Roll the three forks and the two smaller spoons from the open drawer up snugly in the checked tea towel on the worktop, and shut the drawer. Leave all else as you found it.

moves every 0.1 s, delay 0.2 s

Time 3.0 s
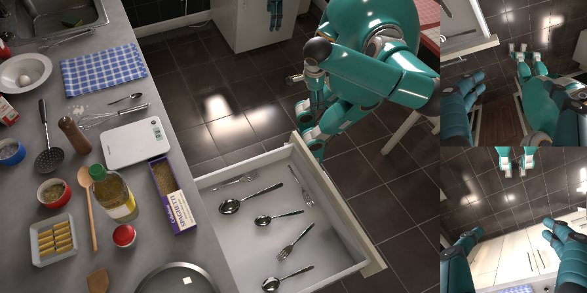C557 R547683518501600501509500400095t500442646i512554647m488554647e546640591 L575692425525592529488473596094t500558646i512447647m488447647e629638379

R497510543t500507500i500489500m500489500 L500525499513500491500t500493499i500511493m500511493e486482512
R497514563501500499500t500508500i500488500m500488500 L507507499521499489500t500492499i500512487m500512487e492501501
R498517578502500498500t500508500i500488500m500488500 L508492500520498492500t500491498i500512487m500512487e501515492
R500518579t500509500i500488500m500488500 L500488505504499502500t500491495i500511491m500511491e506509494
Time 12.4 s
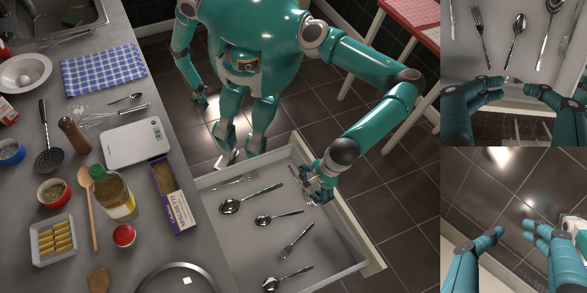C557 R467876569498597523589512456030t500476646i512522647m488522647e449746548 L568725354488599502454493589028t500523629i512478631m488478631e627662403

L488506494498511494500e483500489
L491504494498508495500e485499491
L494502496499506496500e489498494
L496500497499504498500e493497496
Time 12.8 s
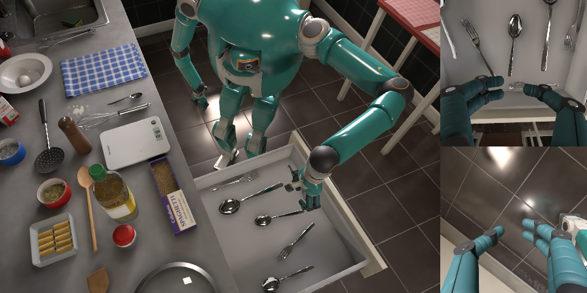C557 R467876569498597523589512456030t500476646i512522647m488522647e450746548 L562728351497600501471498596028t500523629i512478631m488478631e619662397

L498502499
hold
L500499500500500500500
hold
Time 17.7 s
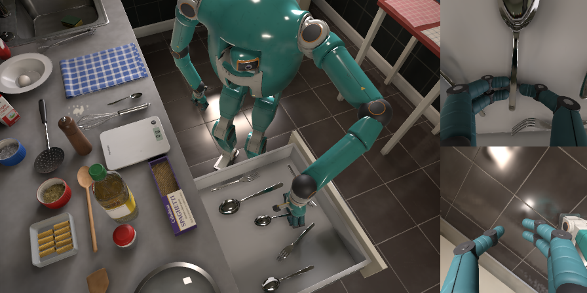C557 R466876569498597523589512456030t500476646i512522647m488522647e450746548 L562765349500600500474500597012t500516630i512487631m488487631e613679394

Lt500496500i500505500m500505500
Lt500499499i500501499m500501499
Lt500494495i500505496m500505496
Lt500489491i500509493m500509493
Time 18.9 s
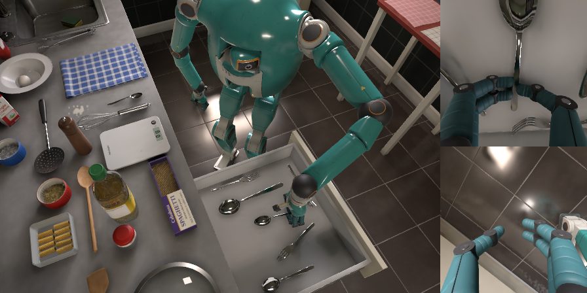C557 R466876569498597523589512456030t500476646i512522647m488522647e450746548 L562765349500600500474500597004t500513629i512492630m488492630e613678394

L500496500t500498499m500501500
L500490500
L500485500
L500481500t500497499i500503499m500502500
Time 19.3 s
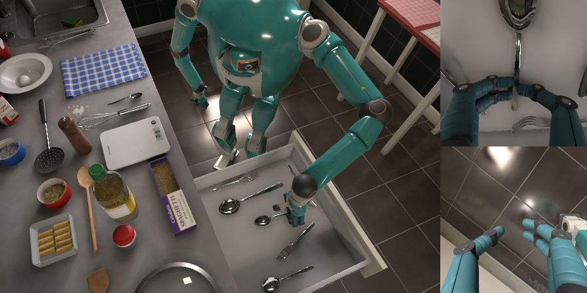C557 R466876569498597523589512456030t500476646i512522647m488522647e450746548 L562762349500600500474500597004t500513629i512492630m488492630e613677394

L500470500
L500459499
L500454500t500497498
L499453501500499500500
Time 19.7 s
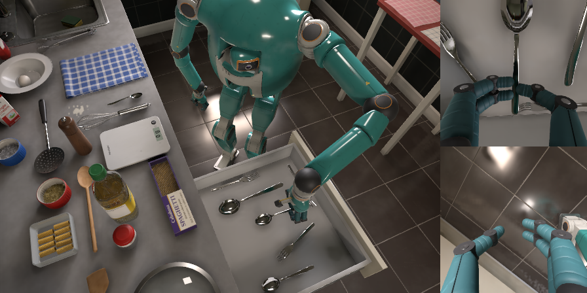C557 R466876569498597523589512456030t500476646i512522647m488522647e450746548 L562750349500600500474500597003t500513630i512492630m488493630e616671395

L499453505
L498454512500501500500
L497457522500505500500
L495461532501510500500
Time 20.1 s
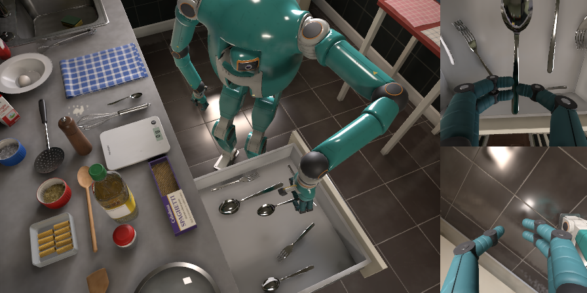C557 R466876569498597523589512456030t500476646i512522647m488522647e450746548 L561728353500600499475501597003t500513629i512492631m488493630e619663397

L493465540501513500500
L492469546501514500500
L492472548501513500500e511483511
L492473549501513500500e508483510
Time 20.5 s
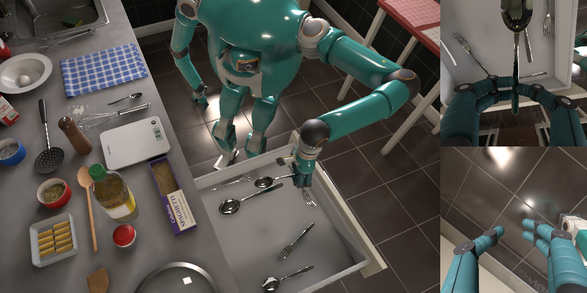C557 R466876569498597523589512456030t500476646i512522647m488522647e450746548 L558713371500600499494501600003t500513629i512492631m488493630e625655402

L492473549501513500500
L492474546501513500500
L493480537501511500500
L495485527501507500500
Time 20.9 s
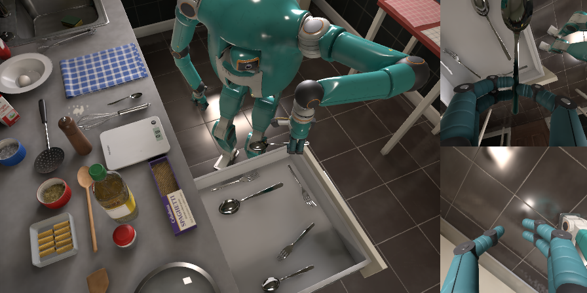C557 R466876569498597523589512456030t500476646i512522647m488522647e450746548 L556703390500600499511501599003t500512629i512492631m488493630e627649406

L497492514501503500500
L499498504
hold
hold
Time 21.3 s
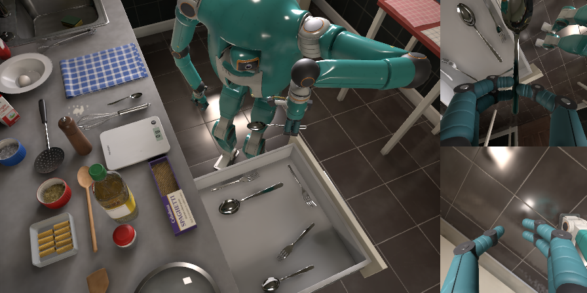C557 R466876569498597523589512456030t500476646i512522647m488522647e450746548 L554699397501600500518500598003t500512629i512492631m488493630e627647406

hold
B500497497
B499493494
B498489491
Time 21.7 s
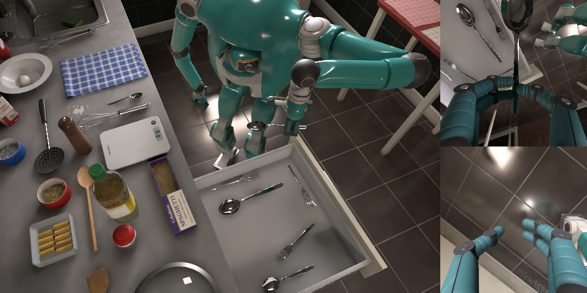C557 R466876569498597523589512456030t500476646i512522647m488522647e450746548 L554699397501600500518500598003t500512629i512492631m488493630e626648406

B498486488
B497482485
B497479483
B497477481
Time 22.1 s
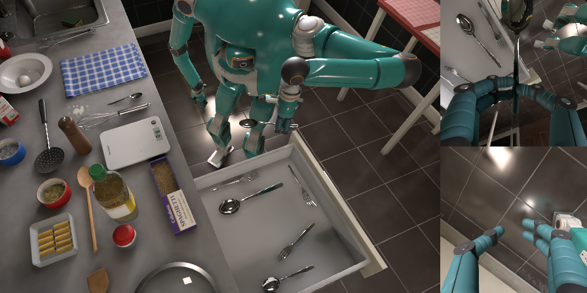C557 R464876575498597523587512453030t500476646i512522647m488522647e446746555 L545699400501600500522500598003t500512629i512492631m488493630e618648406

B496474478
B495471476
B495469474
B495467472
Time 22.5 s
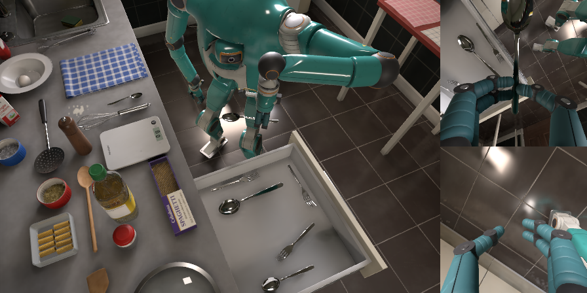C557 R459876586500597523584512447030t500476646i512522647m488522647e441746567 L529699406501600500528500596003t500512629i512492631m488493630e602648408

B494465471
B494464470
B493463469
B493462468
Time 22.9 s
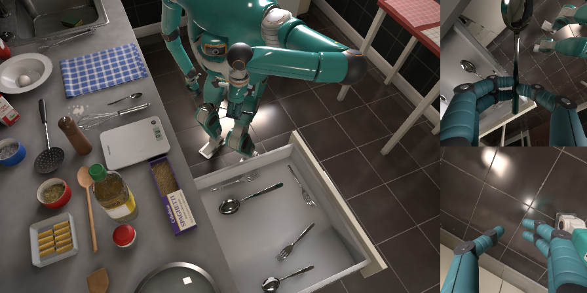C557 R454876601502597523579512440030t500476646i512522647m488522647e434746584 L508699416501600500536500593003t500512629i512492631m488493630e581648411

L500500500500501501500 B494461467
B494461467
L500500500500500500500 B493462467
B493463468
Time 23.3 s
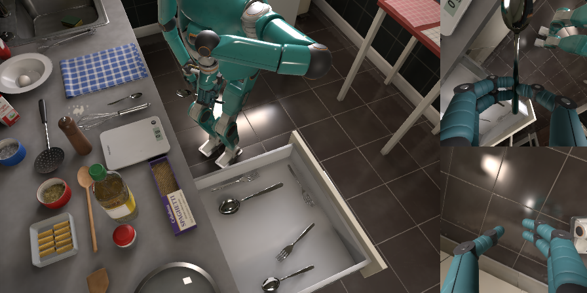C557 R450876621505597522572512432030t500476646i512522647m488522647e429746604 L482699431500600500547500588003t500512629i512492631m488493630e558648417

Lt500496498i500503498m500501500 B494464469
B494464470
B495465471
B495467473
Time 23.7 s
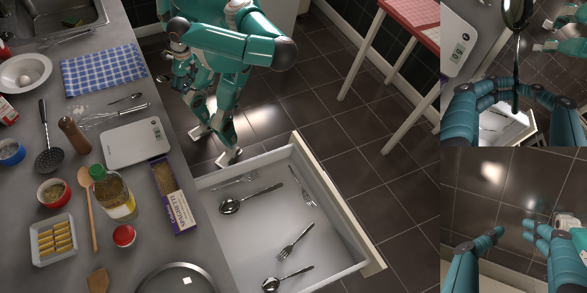C557 R449876636506597522566512426030t500476646i512522647m488522647e425746623 L465699443500600500554500584003t500512629i512492631m488492631e536648425

B495470475
B495472477
B496475479
B497478481
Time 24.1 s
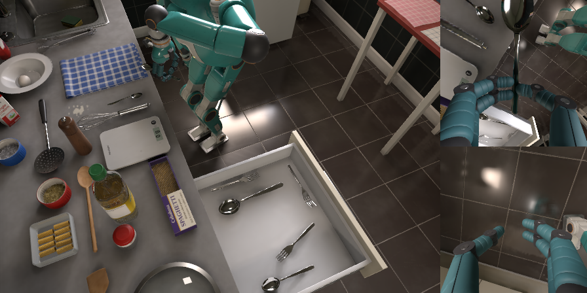C557 R448876650508597521560512421030t500476646i512522647m488522647e424746639 L450699457500600500560500580003t500512629i512492631m488492631e519648433

B497481483
B497484486
B498487489
B499491492
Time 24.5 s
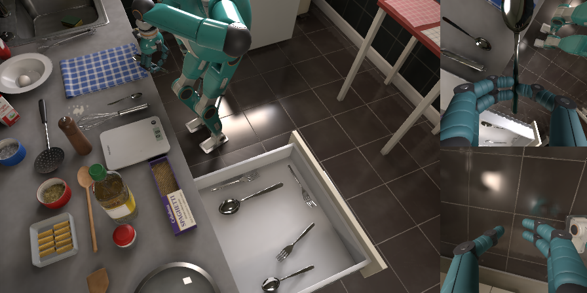C557 R449876660509597521556512418030t500476646i512522647m488522647e424746650 L440699467500600500565500576003t500512629i512492631m488492631e508648439

B499494495
hold
hold
hold
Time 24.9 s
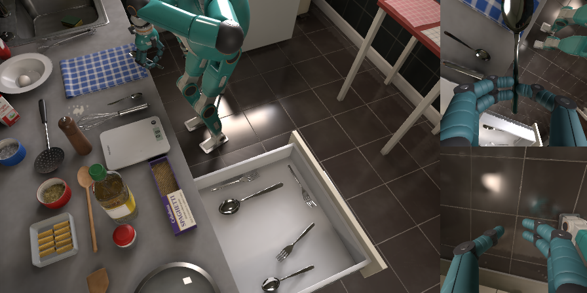C557 R449876663509597521555512417030t500476646i512522647m488522647e424746653 L437699470500600500566500575003t500512629i512492631m488492631e505648441

hold
hold
hold
hold
hold
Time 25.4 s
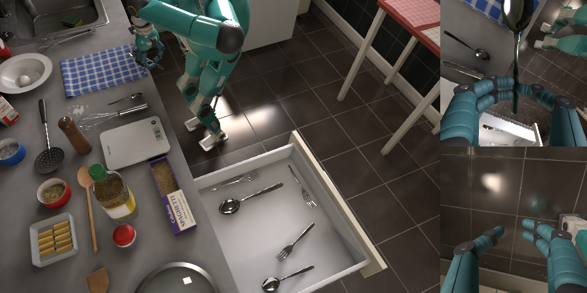C557 R449876663509597521555512417030t500476646i512522647m488522647e424746653 L437699470500600500566500575003t500512629i512492631m488492631e505648441

L488500506501502500500
L474501513501505501500
L460502519501507502500
L451502522502509502500
L449503524503510501500
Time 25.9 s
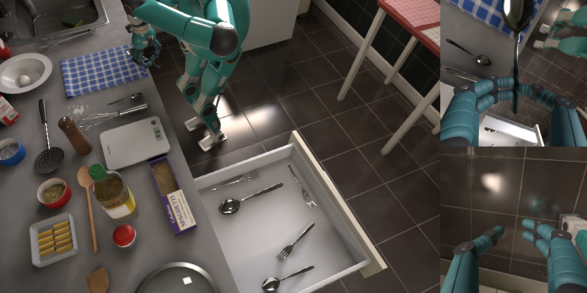C557 R449876663509597521555512417030t500476646i512522647m488522647e424746653 L427699474499600501570500571003t500512629i512492631m488492631e492650439

L449503525502510502500e444507509
L449502525502510503500e448504513
L448502525502509503500
L448503525502509502500
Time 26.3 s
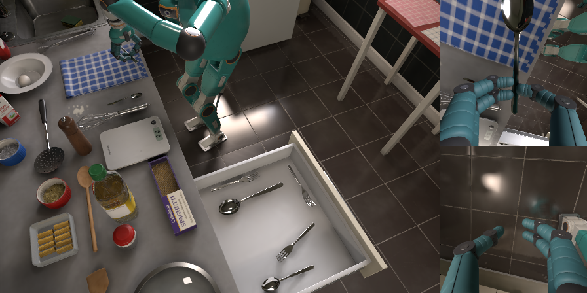C557 R449876663509597521555512417030t500476646i512522647m488522647e424746653 L405700485497600505580499560003t500512629i512492631m488492631e468654443

L449502524502510502500
L449503524503510502500
L450503524503510503500
L455503521502509503500
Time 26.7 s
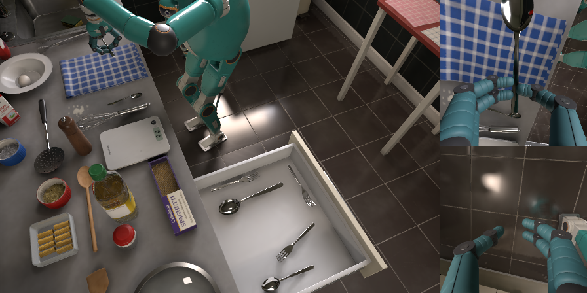C557 R449876663509597521555512417030t500476646i512522647m488522647e424746653 L382702496497599510588498547003t500512629i512492631m488492631e446657453

L462505517502508502500
L474511512501505502500
L486516506
L495511502
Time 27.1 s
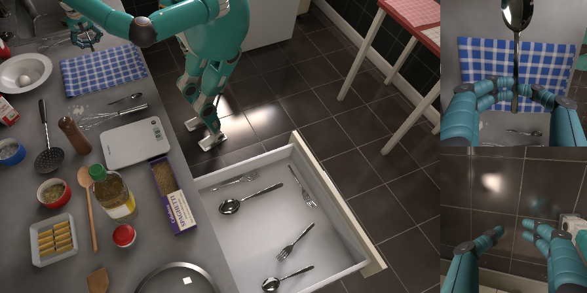C557 R449876663509597521555512417030t500476646i512522647m488522647e424746653 L366703503496599513593499537003t500512629i512492631m488492631e434659464

L499504500
hold
hold
L503505490
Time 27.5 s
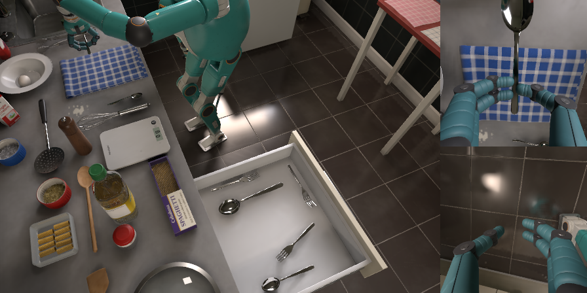C557 R449876662509597521555512417030t500476646i512522647m488522647e424746653 L364707504495599513593500537003t500512629i512492631m488492631e433661464

L507511479
L510515473
L510516472
L510516472
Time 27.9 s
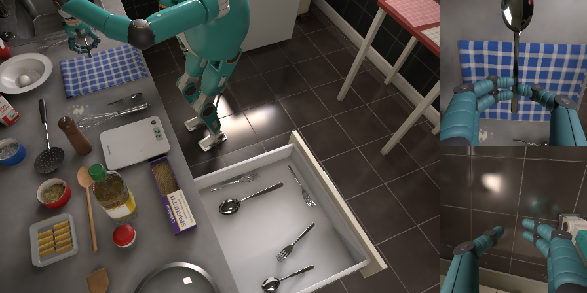C557 R449876663509597521555512417030t500476646i512522647m488522647e424746653 L366711498494599513593501537003t500512629i512492631m488492631e437663460

L510516473500500499500
L508515478
L505514484
L503515492
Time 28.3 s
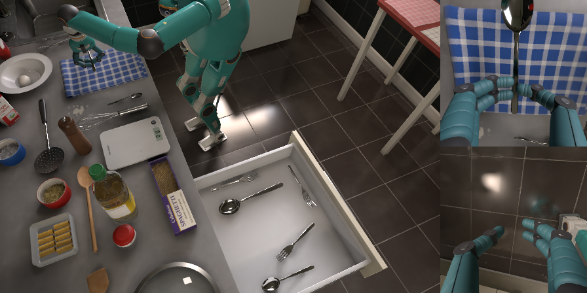C557 R449876663509597521555512417030t500476646i512522647m488522647e424746653 L370718486495599513593500537003t500512629i512492631m488492631e443667454

L501514497
L501509499
hold
hold
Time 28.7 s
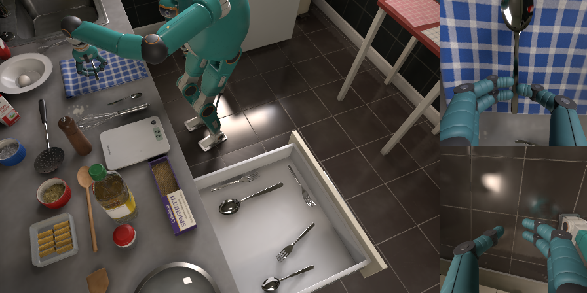C557 R449876663509597521555512417030t500476646i512522647m488522647e424746653 L371724483495599513593500537003t500512629i512492631m488492631e445670453

hold
L500501500
L500503500
L500505501
L500505501
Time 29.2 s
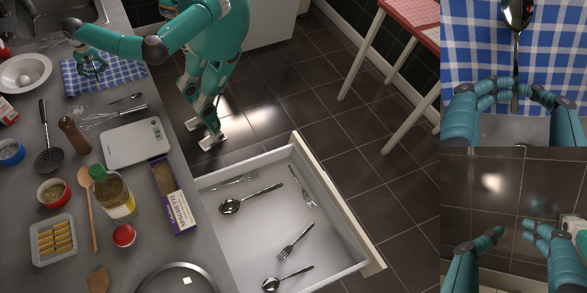C557 R449876663509597521555512417030t500476646i512522647m488522647e424746653 L372725483495599513593500537003t500512629i512492631m488492631e445670453

L500505500
L500505500
L500505500
L500504500
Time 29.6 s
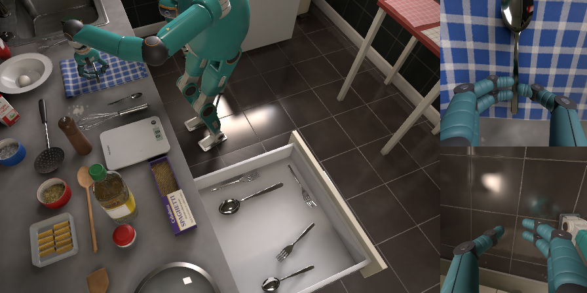C557 R449876663509597521555512417030t500476646i512522647m488522647e424746653 L372727483495599513593500537003t500512629i512492631m488492631e445671453

L500504500
L500505500
L500505500
L500499500i500503499m500503498
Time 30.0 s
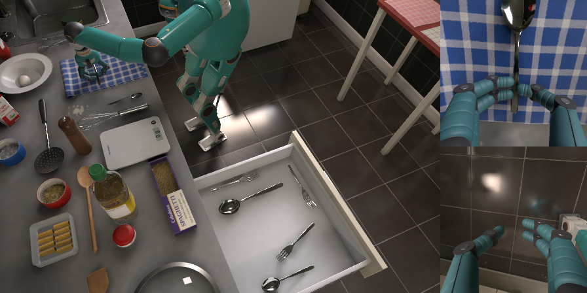C557 R449876663509597521555512417030t500476646i512522647m488522647e424746653 L371728483495599513593500537003t500512629i512492630m488492631e445672453

L500499500
hold
hold
hold
hold
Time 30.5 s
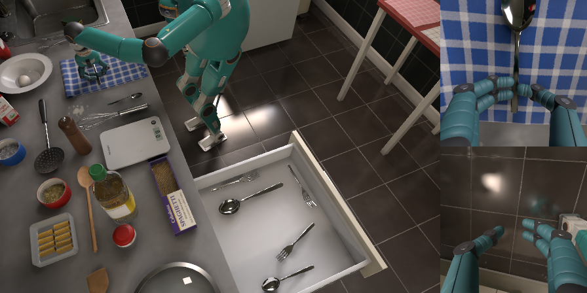C557 R449876663509597521555512417030t500476646i512522647m488522647e424746653 L371728483495599513593500537003t500512629i512492630m488492631e445672453

Lt500498499i500502499m500502499
Lt500499500i500501500m500501500
L500499500t500501500i500499500m500499500
Lt500503500i500497500m500497500
Lt500504500i500496500m500496500
Lt500505500i500494500m500494500
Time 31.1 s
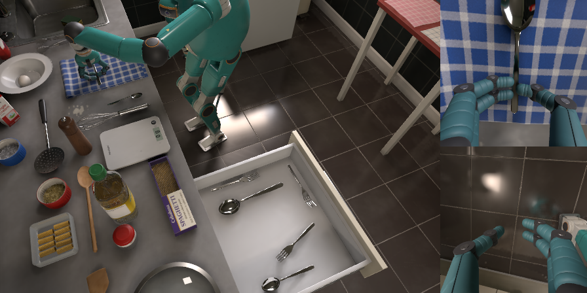C557 R449876663509597521555512417030t500476646i512522647m488522647e424746653 L372728483495599513593500537004t500513630i512492630m488492631e445672453

Lt500506500i500494500m500494500
L500499500t500502500m500495500
L500492500
L500483500t500501500i500496501m500496500
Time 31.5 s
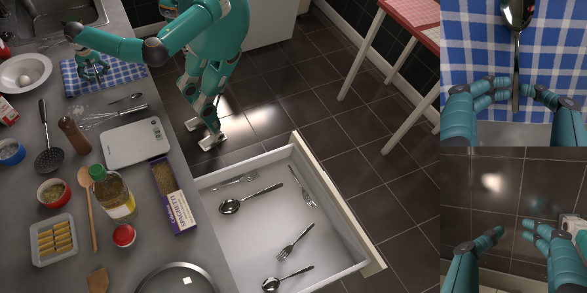C557 R449876663509597521555512417030t500476646i512522647m488522647e424746653 L372728483495599513593500537016t500519630i512485630m488485631e445672453

L500476500t500505500i500493501m500493500
L502473500t500503500i500496500m500496500
L512472497500497500500t500509501i500490500m500490500
L526474494499494499500t500514504i500484506m500484506
